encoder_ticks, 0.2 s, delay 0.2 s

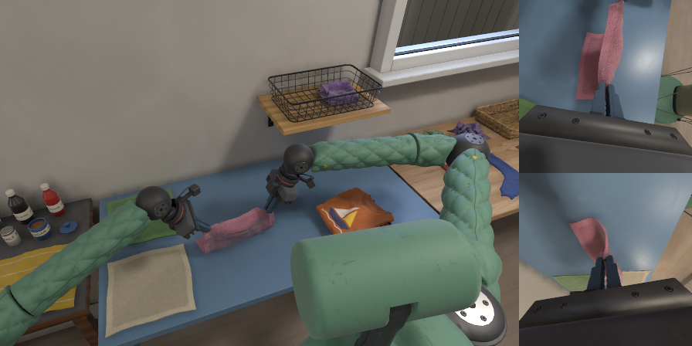R joints 96 53 -91 128 -86 68 -15, 622 -98 935, 11 38 -92, -99 2 -11, 6. L joints 75 57 -69 128 97 -66 -25, 622 112 939, 9 -59 -80, -99 1 -11, 4. Torso joints 533. Base. Camera -73 221 1714, 71 -29 -64, -39 -92 -1
3138,2648,1018,3503,1070,2817,1882,6,2903,2698,1262,3501,3148,1302,1764,4,533,0,0,2048

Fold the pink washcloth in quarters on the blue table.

3113,2660,1001,3553,1038,2806,1923,7,2866,2722,1248,3550,3117,1325,1789,0,534,0,0,2048
